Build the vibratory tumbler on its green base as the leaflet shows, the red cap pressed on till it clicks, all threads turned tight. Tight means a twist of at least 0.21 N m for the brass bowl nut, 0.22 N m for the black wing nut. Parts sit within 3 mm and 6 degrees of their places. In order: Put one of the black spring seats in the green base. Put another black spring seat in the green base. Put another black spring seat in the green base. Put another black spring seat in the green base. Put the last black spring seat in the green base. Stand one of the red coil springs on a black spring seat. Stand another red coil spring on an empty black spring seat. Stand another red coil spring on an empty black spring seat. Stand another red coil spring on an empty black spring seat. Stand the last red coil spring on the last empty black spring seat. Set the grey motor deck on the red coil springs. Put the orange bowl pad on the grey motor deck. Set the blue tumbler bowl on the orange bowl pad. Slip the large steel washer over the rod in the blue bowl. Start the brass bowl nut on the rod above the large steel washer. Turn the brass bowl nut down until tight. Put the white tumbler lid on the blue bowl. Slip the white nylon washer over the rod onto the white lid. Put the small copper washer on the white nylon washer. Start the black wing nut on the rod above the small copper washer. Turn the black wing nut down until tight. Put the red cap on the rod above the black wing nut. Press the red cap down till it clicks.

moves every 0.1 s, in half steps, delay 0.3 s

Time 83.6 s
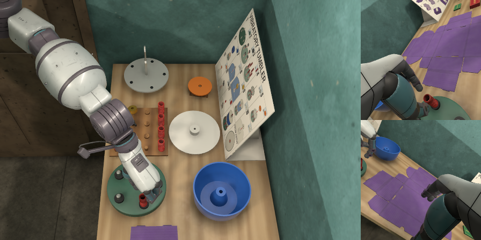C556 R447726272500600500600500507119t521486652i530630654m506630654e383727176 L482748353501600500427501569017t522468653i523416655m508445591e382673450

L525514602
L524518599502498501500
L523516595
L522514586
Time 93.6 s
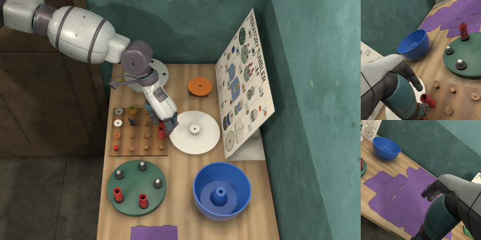C556 R447726273500600500600500507119t521486652i530630654m506630654e383727176 L493759413502600501427501568017t522469653i523415655m509446593e369676457

L498520499
L502514501
L500510500e504498499
hold
hold
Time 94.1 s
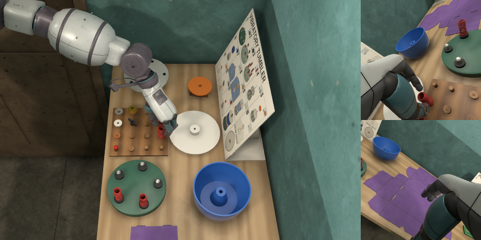C556 R447726273500600500600500507119t521486652i530630654m506630654e383727176 L493762413501600501427500568017t522469653i523415655m509446593e370677456

L500498500
Li500502500
Lt499496500i500505500
Lt500492500i501508500
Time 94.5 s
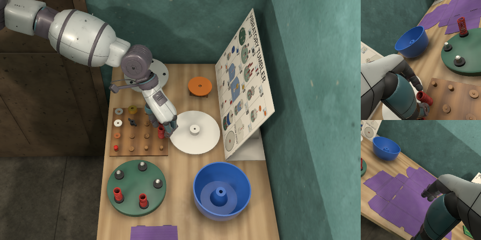C556 R447726273500600500600500507119t521486652i530630654m506630654e384727176 L493763413501600501427500568017t522469653i523415655m509446593e370676456

Lt500490500i501505500
Lt500497500i500505500
Li500503499
Lt500495498i501510497m500500497
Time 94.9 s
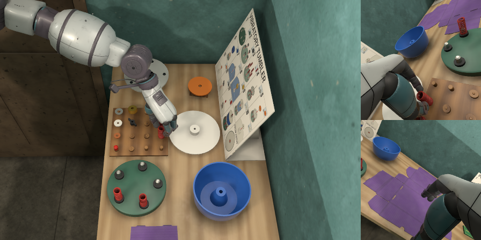C556 R447726273500600500600500507119t521486652i530630654m506630654e384727176 L493763413501600501427500568008t521462653i524421655m509446593e370677456

Lt502486496i503515495m500501496
Lt502483495i503516495
L500492500m500500496
L500480500m500500496
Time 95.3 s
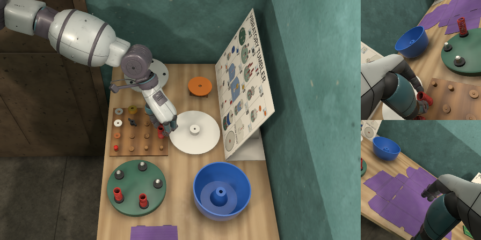C556 R447726273500600500600500507119t521486652i530630654m506630654e384727176 L493763413501600501427500568007t521462653i524424654m509446590e370677456

L500466500m500500496
L499460496m500500496
L500460473
L498466445m500500496
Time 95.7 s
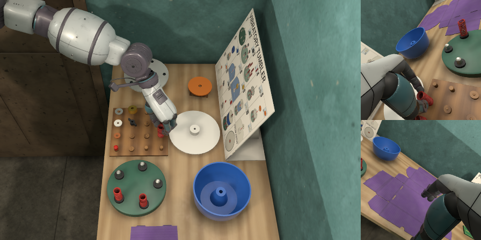C556 R447726273500600500600500507119t521486652i530630654m506630654e384727176 L493759413501600501427500568006t521461653i524424654m509446586e369675457

L497476413e517484493
L498482397m500499497e527486487
L498482389e532490483
L496488390e533496481
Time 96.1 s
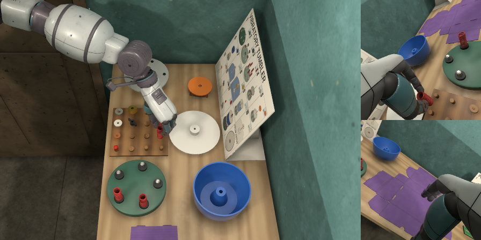C556 R447726273500600500600500507119t521486652i530630654m506630654e384727176 L492752402501600501427500568006t521461653i524424654m509446581e371672457

L496486403m500499499e531496480
L495490415e529498482
L496492430e526500483
L499496443e521502486
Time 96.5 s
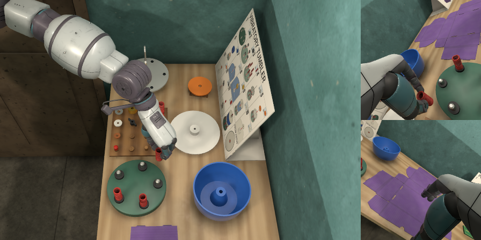C556 R447726273500600500600500507119t521486652i530630654m506630654e383726176 L492749379501600502427500568006t521461653i524424654m509445580e378671453

L498504464e514504490
L499512483e508504494
hold
L500502500
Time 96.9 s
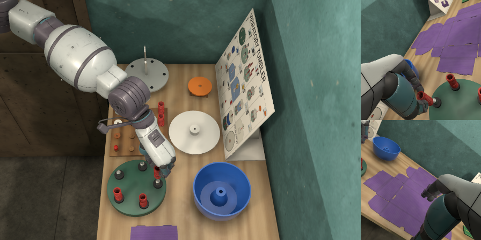C556 R447726273500600500600500507119t521486652i530630654m506630654e383726176 L492748367501600502427500568007t521461653i524424654m509444579e382671450

hold
hold
L500506500
L500510500
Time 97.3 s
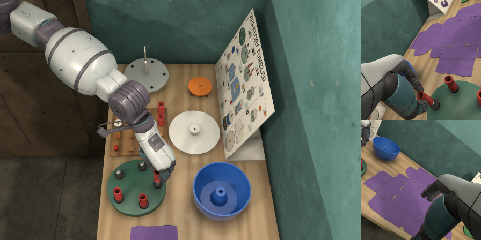C556 R447726273500600500600500507119t521486652i530630654m506630654e384727176 L491749367501600501427500568007t521461653i524424654m509444579e383671449

L500514500
L500514500
L500518500t503484495
L500520500
L500520500
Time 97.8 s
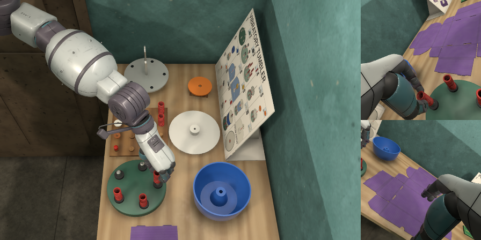C556 R447726273500600500600500507119t521486652i530630654m506630654e383727176 L491752366501600501427500568007t521461653i524424654m509444579e383673449

L500516500
hold
L500502500
hold
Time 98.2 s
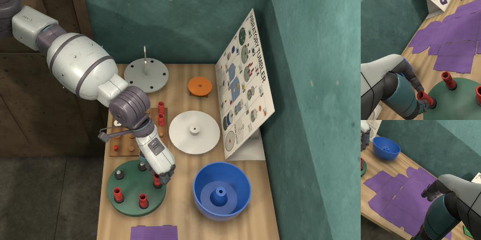C556 R447726273500600500600500507119t521486652i530630654m506630654e383727176 L491756366501600501427500568006t523461652i524424654m509444579e383674448

hold
Lt501489497i501512496
Lt500496499i500504499
Lt500501500i500499500
hold
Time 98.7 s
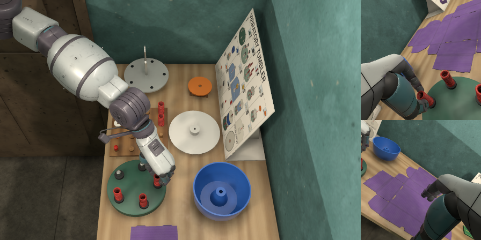C556 R447726273500600500600500507119t521486652i530630654m506630654e383727176 L491756366502600501427500568006t523461652i524424654m509444579e383675448

Li500499500
Lt500501500
Lt500503500i500497500
Lt500504500i500496500
hold
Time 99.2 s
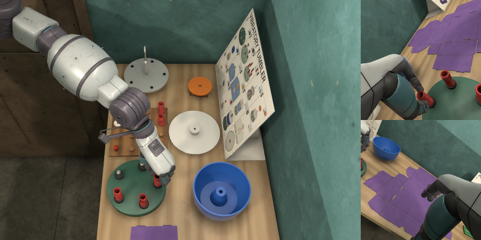C556 R447726273500600500600500507119t521486652i530630654m506630654e383727176 L491756366501600501427500568009t523463652i524421655m509444579e383675448

Li500497500m500501506
L500498500t499502500i499498500m500502509
L500490500m500502509
L500480500t499501501m500500507
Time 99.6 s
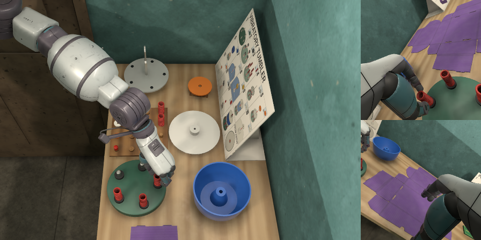C556 R447726273500600500600500507119t521486652i530630654m506630654e383727176 L491756366501600501427500568015t522466653i524418655m509445579e383675448

L500466500m500500503
L499460504m500500503
L499466523m500499502
L501480546e480482517
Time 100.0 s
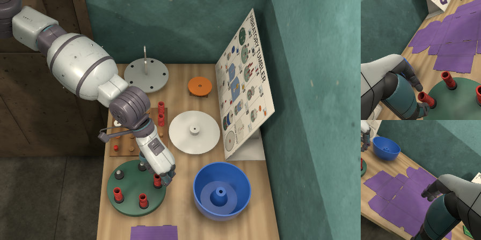C556 R447726273500600500600500507119t521486652i530630654m506630654e383727176 L491754366502600501427500568016t522468653i523416655m509446590e383673449

L502496574t500501500m500499501
L503508593
L503516601
L504514604
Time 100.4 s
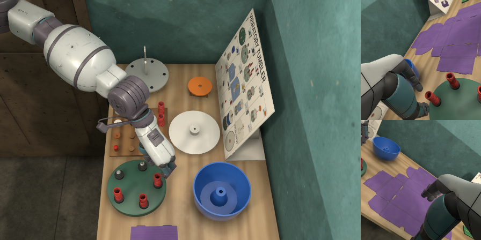C556 R447726273500600500600500507119t521486652i530630654m506630654e383727176 L491747373502600501427500568017t521468653i523416655m509446592e379670452

L503512601498500499500e472502517
L503514601e475500513
L504512597e480502511
L503512593
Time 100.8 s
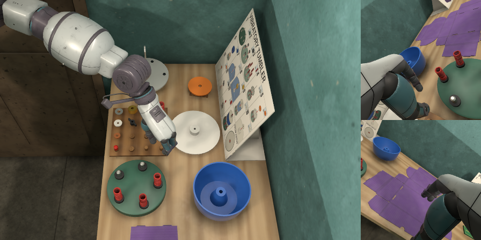C556 R447726273500600500600500507119t521486652i530630654m506630654e383727176 L492750395501600501427500568018t521469653i523416655m509446592e371672456

L502514582
L504510570
L501518552
L500522535
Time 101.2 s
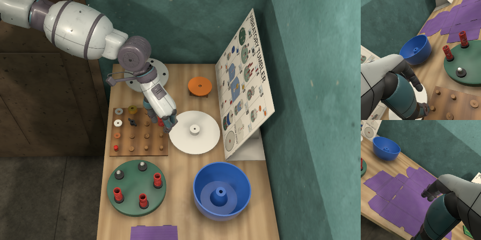C556 R447726273500600500600500507119t521486652i530630654m506630654e383727176 L492753415502600500427501568018t521469653i523416655m509446592e367673458

L501522517
L500520506
L502512501
hold
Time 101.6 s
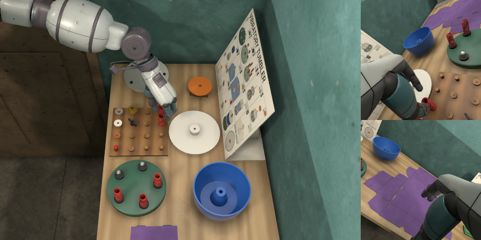C556 R447726273500600500600500507119t521486652i530630654m506630654e383727176 L492757425502600500427501568018t521469653i523416655m509446592e367675458

L500500500500502500500
hold
hold
L501510498500498500500
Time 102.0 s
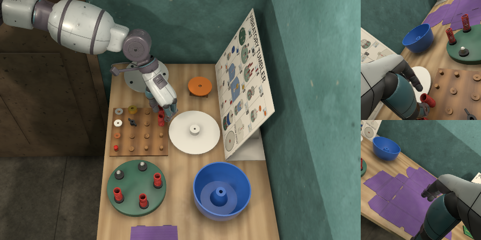C556 R447726273500600500600500507119t521486652i530630654m506630654e383727176 L493759425502600500427501568018t521469653i523416655m509446592e367676458

L501518498e505498497
L499520498e505500497
L500514500
hold
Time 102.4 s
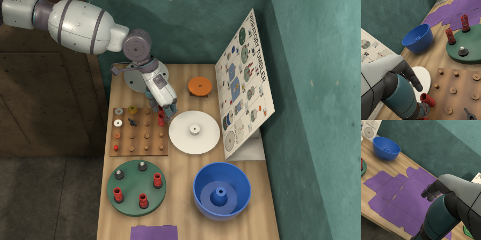C556 R447726273500600500600500507119t521486652i530630654m506630654e383727176 L493760425502600500427501568018t521469653i523416655m509446592e368676457

L500502500
L500500500
hold
Lt500497500i500501500
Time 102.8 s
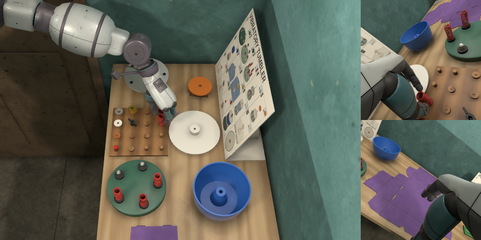C556 R447726273500600500600500507119t521486652i530630654m506630654e383726176 L493763425502600500427501568018t521469653i523416655m509446592e368677457

Lt500494500i500504500
Li501508500
Lt500495500i500504500
Lt500495500i501505500
Lt500499500i500501500
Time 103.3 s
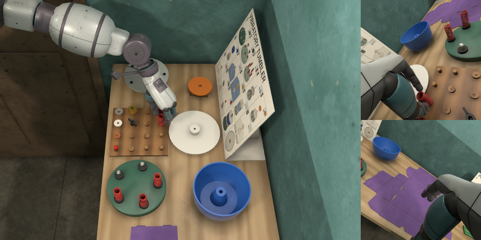C556 R447726273500600500600500507119t521486652i530630654m506630654e383726176 L493763425502600500427501568013t521465653i523418655m509446592e368677457

Lt500494498i501507498m500500499
Lt501487496i502513496m500501496
L500498500t502483494i503517494
L500490500m500500496
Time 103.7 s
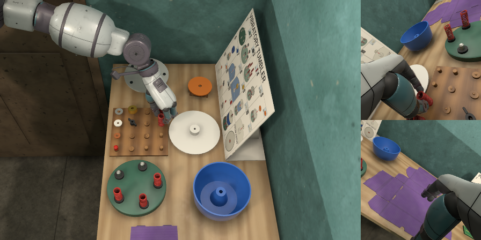C556 R447726273500600500600500507119t521486652i530630654m506630654e383726176 L493763425502600500427501568009t521463654i523422655m509446592e368677457

L500480500t501484495i502517495m500500496
L500468500i502516495m500500496
L497462495m500500496
L485462474
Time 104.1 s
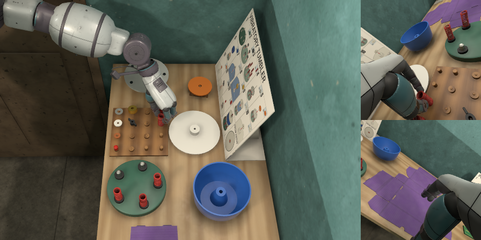C556 R447726273500600500600500507119t521486652i530630654m506630654e383726176 L493761425502600500427501568006t522461653i524424654m509446588e368676457

L469468451m500500496
L453476427
L444484410e472478517
L440488402499500502500t502484496m500499498e477478514
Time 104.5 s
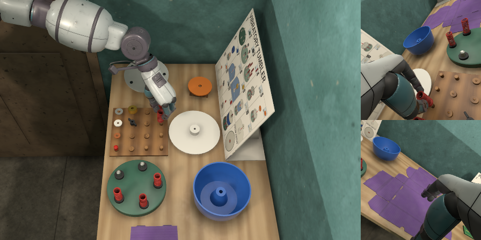C556 R447726273500600500600500507119t521486652i530630654m506630654e383726176 L491754422502600501427501568006t521461653i524424654m509446583e364673460

L438488402e480484511
L439488404e483490509
L441488405e488492507
L445492414
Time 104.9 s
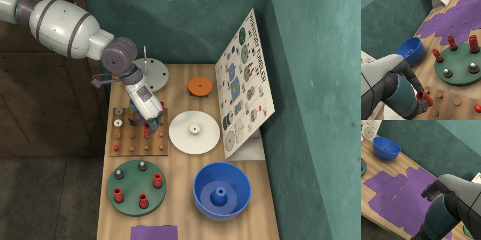C556 R447726273500600500600500507119t521486652i530630654m506630654e383726176 L479751403501600501427500568006t521461653i524424654m509445580e359669463

L454490425
L462494438
L469498451
L480506469
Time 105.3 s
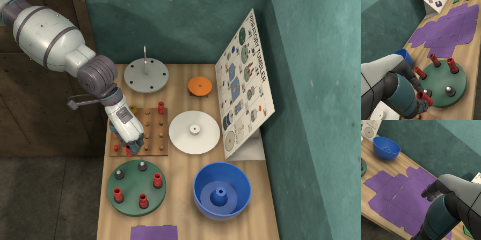C556 R447725273500600500600500507119t521486652i530630654m506630654e383727176 L467748383502600501427500568006t521461653i524424654m509445579e357668464

L490512484
L497510495
hold
L500500500
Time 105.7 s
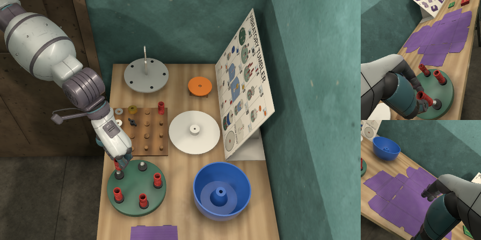C556 R447726273500600500600500507119t521486652i530630654m506630654e383727176 L461748374501600501427500568006t521461653i524424654m509445579e357669463

hold
hold
L498504499
L498508499
L498512499
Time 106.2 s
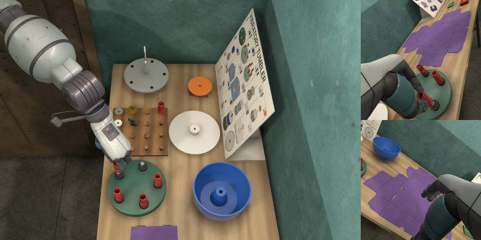C556 R447726273500600500600500507119t521486652i530630654m506630654e383727176 L461749374501600501427500568006t521461653i524424654m509445579e357669463

L500514500
L500518500
L501520498
L499520498
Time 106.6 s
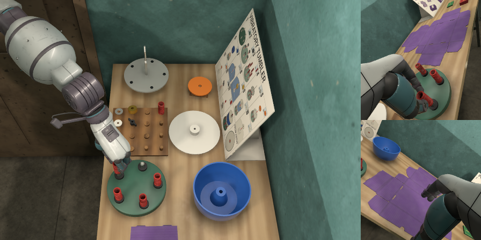C556 R447726273500600500600500507119t521486652i530630654m506630654e383727176 L461752374501600501427500568006t521461653i524424654m509445579e358670463

L498516499
L500508500
hold
hold
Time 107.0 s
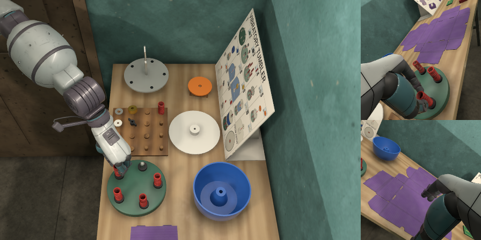C556 R447726273500600500600500507119t521486652i530630654m506630654e383727176 L461756374501600500427500568006t521461653i524424654m509445579e358671463

hold
Lt501492498i501508498
Lt499500500i500501500
Lt500501500i500499500
hold
Lt501500500i500499500
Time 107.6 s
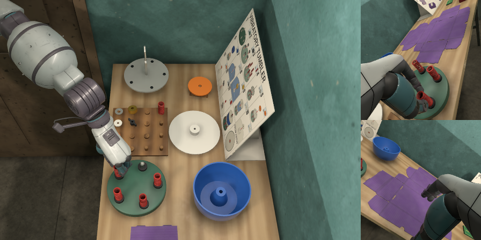C556 R447726273500600500600500507119t521486652i530630654m506630654e383727176 L461756374501600501427500568007t521462653i523423655m509445579e358672463

Lt500501500
Lt500505500i499495500m500500501
Lt500506500i499493500m500501506
Li499495500m500501505
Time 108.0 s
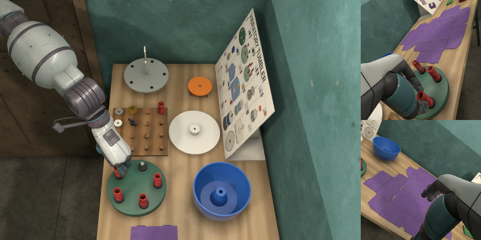C556 R447726273500600500600500507119t521486652i530630654m506630654e383727176 L461756374501600501427500568010t521463653i523421655m509445579e358672463

Lt500502500m500500507
Lm500500504
hold
L500496500m499500503
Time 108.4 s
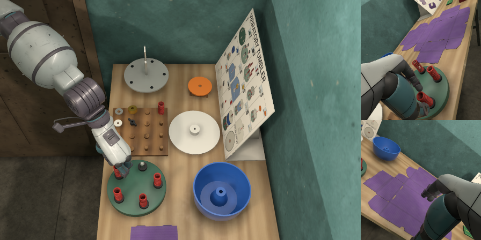C556 R447726273500600500600500507119t521486652i530630654m506630654e383727176 L461756374501600501427500568018t521469653i523415655m509446585e358672463

L500486500e499488502
L500472500m500500503
L500460500m500500503
L506464514
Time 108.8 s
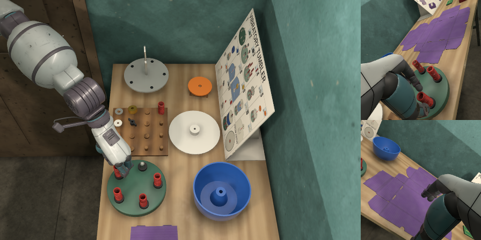C556 R447726273500600500600500507119t521486652i530630654m506630654e383727176 L461755374501600501427500568018t521469653i523415655m508446589e358671463

L521472540m500499502
L533490569
L544506589
L549514601e498498501
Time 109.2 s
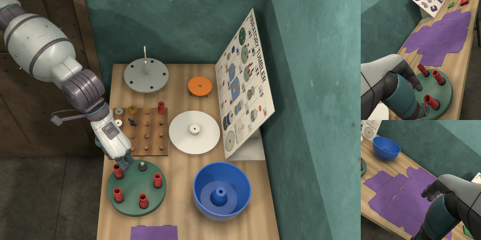C556 R447726273500600500600500507119t521486652i530630654m506630654e383726176 L463747377501600501427501568018t521469653i523415655m509446592e357668464

L552514604e504498499
L552514604
L553514602
L553514602502500499500
